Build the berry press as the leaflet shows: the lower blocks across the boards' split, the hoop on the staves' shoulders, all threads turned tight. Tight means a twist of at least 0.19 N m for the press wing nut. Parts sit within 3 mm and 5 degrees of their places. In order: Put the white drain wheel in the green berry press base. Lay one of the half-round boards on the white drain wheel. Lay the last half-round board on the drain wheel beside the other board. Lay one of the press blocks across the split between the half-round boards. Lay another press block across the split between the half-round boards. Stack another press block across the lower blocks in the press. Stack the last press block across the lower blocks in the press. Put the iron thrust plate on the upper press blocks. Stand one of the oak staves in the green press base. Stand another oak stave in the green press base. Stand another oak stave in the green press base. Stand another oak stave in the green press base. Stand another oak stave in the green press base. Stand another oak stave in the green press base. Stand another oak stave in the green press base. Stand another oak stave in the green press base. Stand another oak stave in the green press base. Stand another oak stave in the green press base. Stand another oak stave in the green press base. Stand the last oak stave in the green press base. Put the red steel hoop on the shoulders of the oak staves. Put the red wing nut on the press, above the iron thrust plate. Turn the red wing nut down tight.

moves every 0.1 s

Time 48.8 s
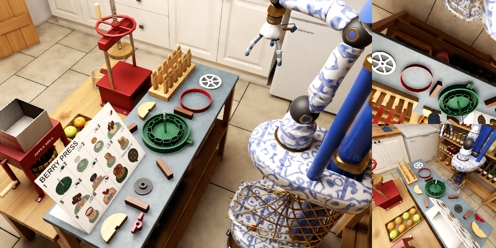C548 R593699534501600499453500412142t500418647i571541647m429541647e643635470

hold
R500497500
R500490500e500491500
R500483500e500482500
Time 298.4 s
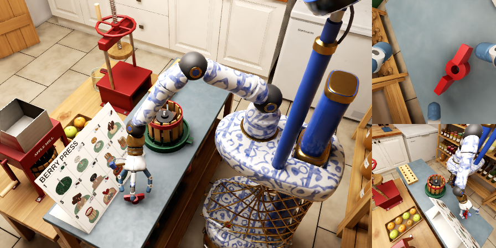C548 R459772406498579439495561579102t500441647i550529647m449530647e514664463

R499498496527497500500
R499499496526497501500
R499501497525496500500
R499503497524497500500
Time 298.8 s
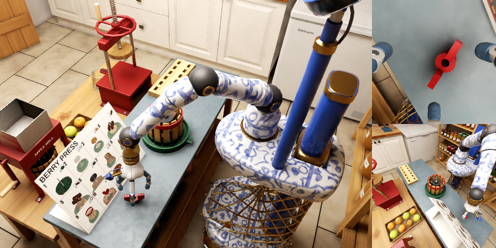C548 R459773406500596473490527596102t500441647i551529647m449530647e521663441

R499503497520497500500
R500503498517497500500
R500503499512498500500
R500501499507499501500
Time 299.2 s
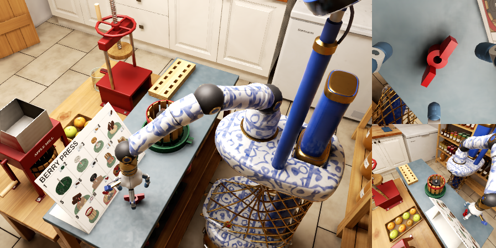C548 R459774406501600498486502599102t500441647i551529647m449530647e525669428

hold
R501500500501500500500
hold
hold
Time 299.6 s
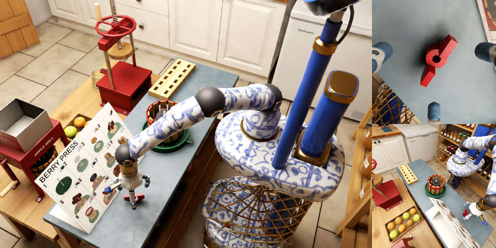C548 R459775406500600501486499599102t500441647i551529647m449530647e525670427

R500506503t500504500i498498500m502499500
R500512505499501500500t500510500i493496500m506496500
R500514503t500513500i490494500m510494500
R500514501t500509500i490494500m510494500
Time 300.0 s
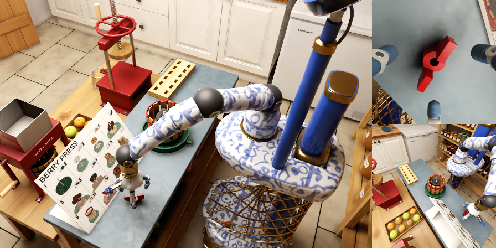C548 R459779407500600500486500599088t500449647i545526647m454527647e524672427

R500513501t500505500i490494500m510494500
R500512501t500505500i490494500m510494500
R500511501t500510500i490494500m510494500
R500510500t500512500i489494500m511494500
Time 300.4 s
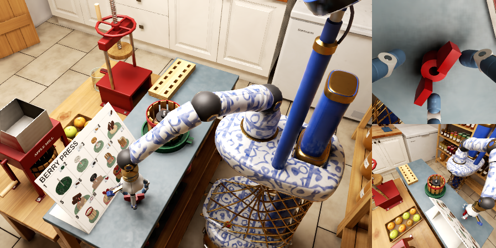C548 R459784407500600500486500599065t500458647i534519647m465520647e523675427

R500508500t500512500i489494500m511494500
R500506500t500512500i489494500m511494500
Rt500512500i489494500m511493500
Rt500512500i495497500m505497500
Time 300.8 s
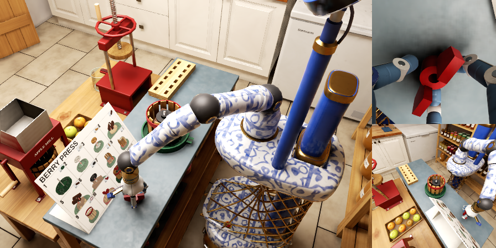C548 R459787407500600500487500599036t500473647i521513647m478513647e522677427

Rt500505500i495497500m506497500
Rt500501500i498499499m502499499
Rt500504498i493495497m507495497
Rt500509496i488492494m511492494
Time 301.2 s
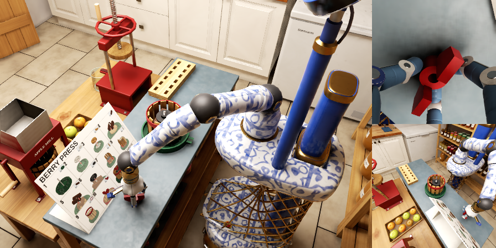C548 R459787407500600500487500599028t500477647i519511647m482511647e522677427

Rt500512495i485491492m514491493
hold
R501496501500499500500
R502481503500497500500i487491493m512493494
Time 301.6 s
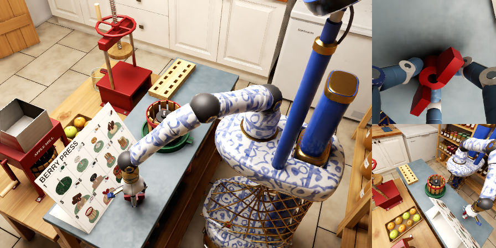C548 R459786408500600500485500599026t500478647i517511646m483510646e522676427

R503465509500494500500t500511495
R508457524500488499500
R513457539501483499500
R516463549501481500500
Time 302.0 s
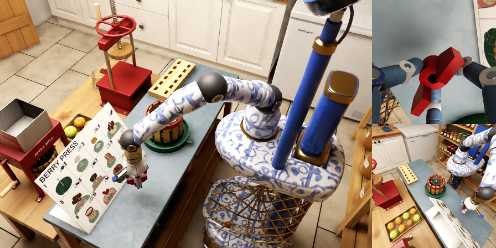C548 R463768420500600500466500594026t500478646i517511646m483510646e527661434

R517469553501479500500
R517472556501478499500
R517473557501478499500
R516473556501478499500
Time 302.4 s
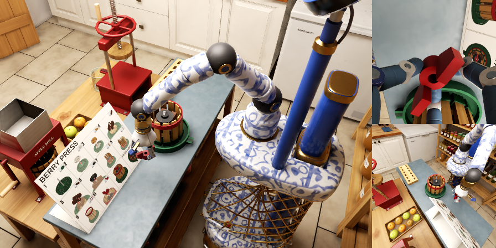C548 R469756444499600500437500578026t500478646i517511646m483510646e533645449

R515471555501478499500
R515471555501479499500i488490493m512492494
R515473557501481499500
R517479559500484499500
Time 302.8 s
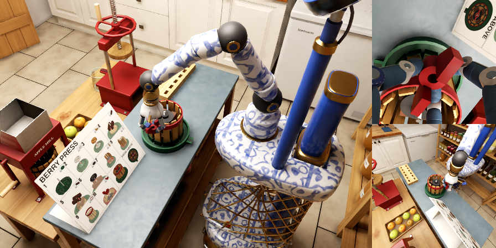C548 R475744469499600500416499555026t500478646i518510646m483510646e542636464

R519485559500488499500
R520492555501494499500
R518498548
R513503535
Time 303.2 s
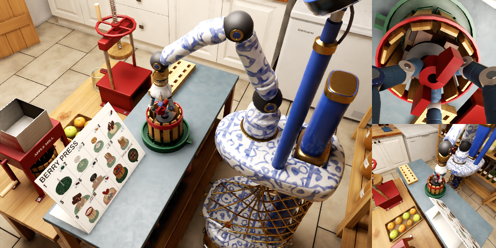C548 R483742491500600500412500548026t500478646i518510646m483510646e547632473

R509505523
R505505512
R502502505
R501500502
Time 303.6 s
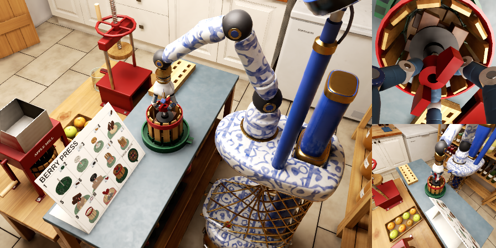C548 R485744496500600500412500548026t500478646i518510646m483510646e547633476

hold
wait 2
R499500500
R499502500500499500500
R499504500499499499500e494503498
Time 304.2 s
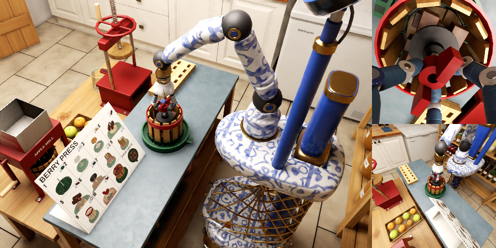C548 R485745496500600500412500547026t500478646i518510646m483510646e546633476

R499505500499499499500t500512495i488490494m511492495
R499505500
R500505500
R500504500
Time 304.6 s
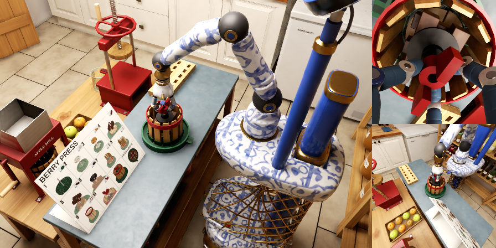C548 R484747496501600499412501547026t500478646i518510647m483510647e544634475

R500504500
R500505500
hold
R500501500
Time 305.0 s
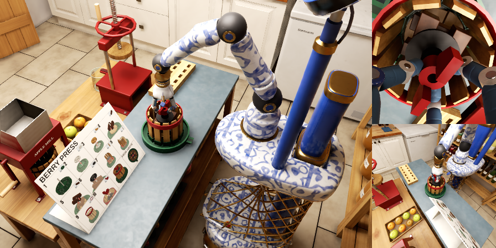C548 R484749496501600499412501547026t500478646i518510647m483510647e543635475

R500499500
R500499500
hold
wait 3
R501499500500523500500i488489493m510492494
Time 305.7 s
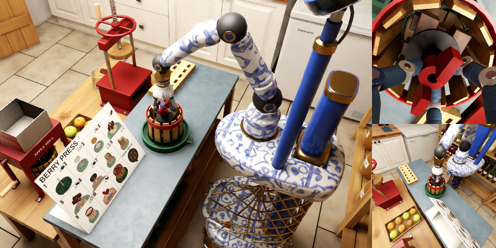C548 R484749496501600499414501551026t500478646i518510647m483510647e543635475

R501499501499546501500
R501500501499554501500
R501499501499555500500
R501499500500554500500i488491493m508491495
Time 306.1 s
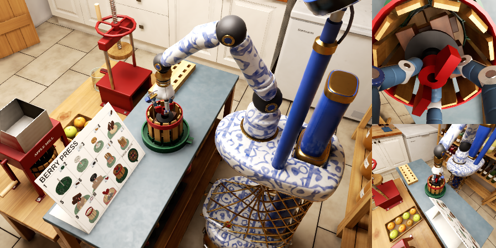C548 R484749496500600498478502598026t500477647i519509647m484510646e542635472

R501499500500550500500
R501499500500532501500
hold
R501499501500502500500
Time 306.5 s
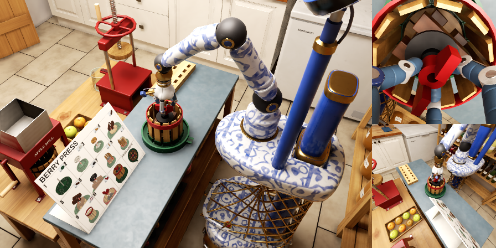C548 R485749496499600499517501599026t500477647i518509646m483510646e542635468

hold
R500500500t501510496i491494495m506493496
Rt500503499i497498499m502498499
Rt500499500i501500500m500501500
Rt500499500i501500500m499501500
Rt500498500i502501500m498501500
Rt500498500i502501500m498501500
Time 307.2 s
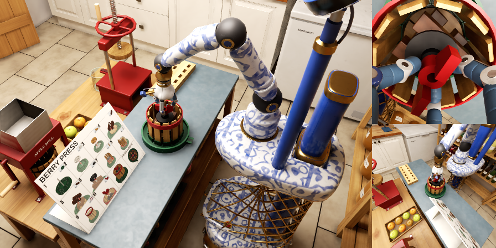C548 R485749496499600499517501599030t500474647i520510647m482511646e542636468

Rt500495500i506503500m493504500
Rt500490500i510506500m489506500
Rt500486500i513509500m485508500
Rt500483500i515510500m484509500
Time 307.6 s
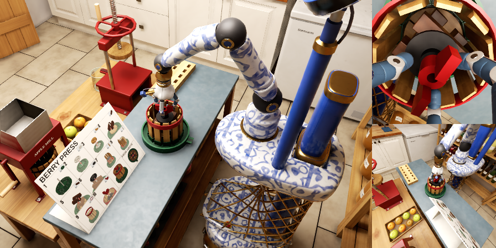C548 R485749496499600499517501599055t500462647i531517647m470517647e542636468

Rt500483500i516510500m484509500
Rt500489500
Rm493504500
hold
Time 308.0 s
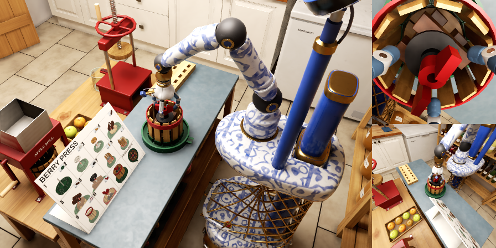C548 R485749496499600499517501599084t500449647i544525647m457525647e542636468

R500499501
R501495501
R500490503501500499500
R498488508
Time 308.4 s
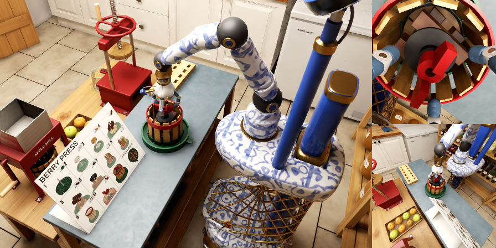C548 R485747497500600500517500599085t500449647i544525647m456525647e543635468

R495490513
R493494516
R492497518
R492500520
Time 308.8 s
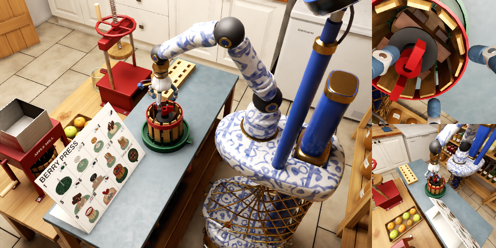C548 R481744505500600499517501599085t500449647i544525647m456525647e541636471

R494500522501499500500
R502500524501496500500
R510500524500492500500t500503499
R519500516500491500500
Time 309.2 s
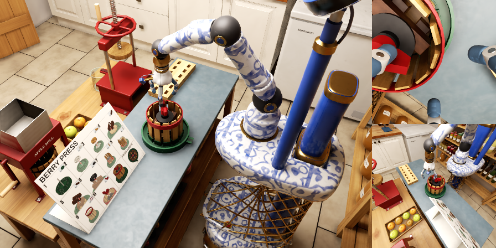C548 R483744514500600499509501600087t500447647i544525647m456525647e538638475

R524500504501490500500t500505499
R521500488500490500500
R513500478500490500500
R500501473500490500500
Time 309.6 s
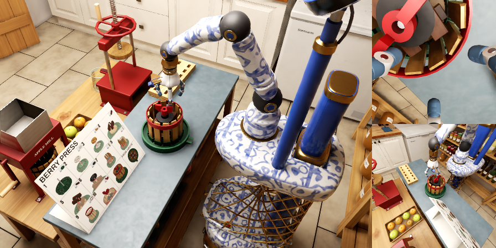C548 R490744509499600500494500600083t500453646i544525647m456525647e545633475

R487500473500490500500t500498501
R475500481500491500500t500496501
R469500492500491500500t500496501
R469501507500491500500t500496500
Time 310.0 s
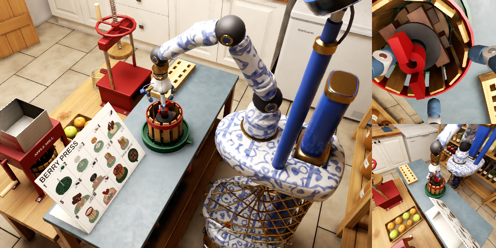C548 R480745502500600500479500598086t500448647i544525647m456525647e541636473

R475500519500491500500t500498500
R488500525500490500500
R501500526500491500500t500502500
R514500520500491501500t500504500
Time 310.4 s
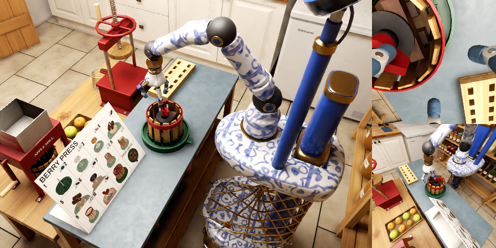C548 R476745512500600499466501594088t500445647i544525647m456525647e536640478

R522500510501490501500t500505500
R525500496501490500500
R520500483500491500500
R508500474500490500500e510493488
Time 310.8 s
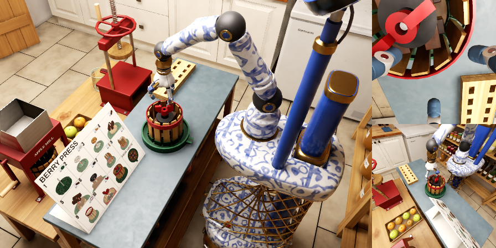C548 R484745509499600500453500588084t500452647i544525647m456525647e542635478

R496500470500490499500
R483501474500491499500t500497500
R473501482500491500500
R469500496500490500500t500497500
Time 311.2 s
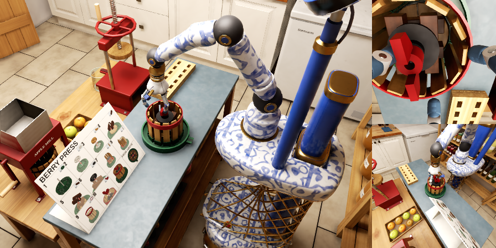C548 R476745500500600500440500580086t500448647i544525647m456525647e540636474

R471500509500490500500t500498500
R481500520500491500500
R493500525500491501500t500503500
R508500522500491501500
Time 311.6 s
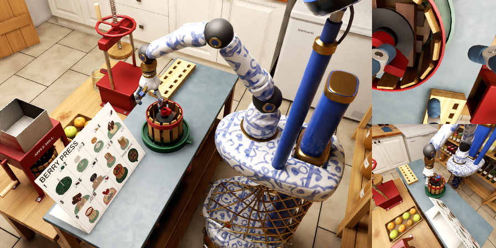C548 R470745508500600500429500570088t500446647i544525647m456525647e534641478

R518500516500491500500t500505500
R524500504500490500500t500503500
R525500490500490500500
R518500478500490500500
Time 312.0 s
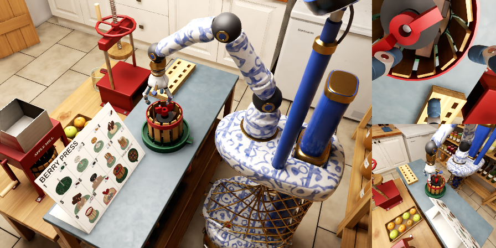C548 R479745507500600500419500559083t500452647i544525647m456525647e539637479

R506500470500490500500
R491500470500491500500t500497500
R480500475500492500500t500496500
R473500488500495500500
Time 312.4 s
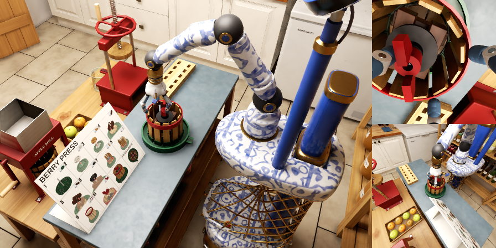C548 R475745496500600500412500547086t500448647i544525647m456525647e540636476

R472500502
R478501516500500500500
R488501525t500503500
R502500528t500504500
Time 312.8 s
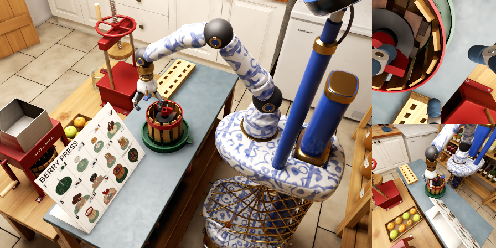C548 R467746503500600500412500547088t500446647i544525647m456525647e533642478

R515500525t500505500
R525500515
R528500502
R524500488
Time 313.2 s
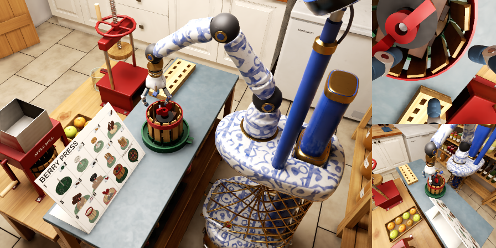C548 R477746507499600500412500547083t500452646i544525647m456525647e538638481

R516500477t500498500
R503500472t500497500
R491500474t500496500
R484500481t500496500
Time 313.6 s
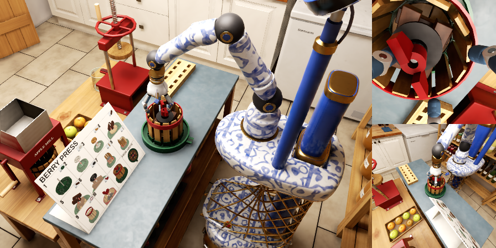C548 R477746497500600500412500547086t500449646i544525647m456525647e541636476

R481500490
R482500498t500499500
R485500503t500502500
R490499503t500506500
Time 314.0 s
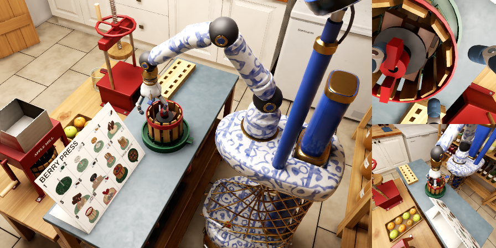C548 R471746496501600500411501547092t500439646i544525647m456525647e536639476

R494500501t500511500
Rt500514500
Rt500516500
R497499500t500512501i505503500m495503500
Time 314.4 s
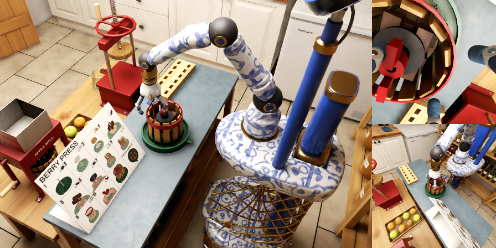C548 R471746496501600500411501546092t500439646i544525647m456525647e536639476

R503499497t500507501i509506500m490506500
R508498494t500499502i514508500m486508500
R508495494t500490502i515509500m484509500
R507490497t500481501i516509500m484509500
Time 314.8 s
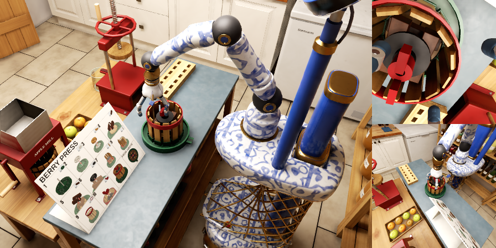C548 R474744494500600500412500547119t500436648i560534647m440535647e539637475

R508476498t500481499i514508499m486508499
R510460498
R520451497t500491498
R528449496t500496499
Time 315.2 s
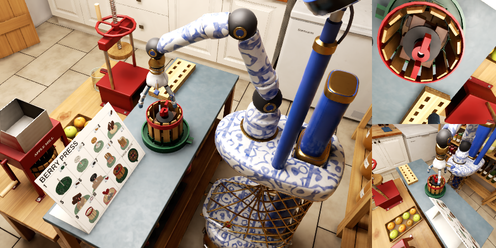C548 R481727493499600500412499547142t500418647i571541646m429541646e550631474

R528454495
R523463495
R514475497
R507485498499500499500
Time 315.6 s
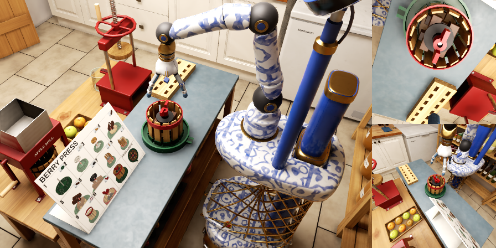C548 R489712491499600500412499547142t500417646i571541646m429541646e565626474

R502493499
hold
hold
hold
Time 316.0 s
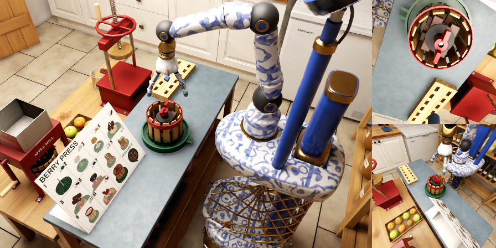C548 R489711491500600500412500547142t500417646i571541646m429541646e566625474

hold
hold
hold
hold
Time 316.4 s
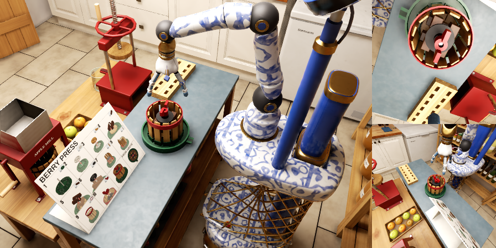C548 R489711491500600500412500547142t500417646i571541646m429541646e566625474

hold
hold
hold
hold
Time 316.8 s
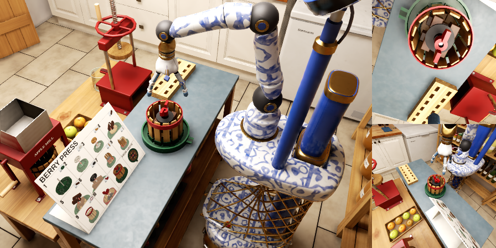C548 R489711491500600500412500547142t500417646i571541646m429541646e566625474

done
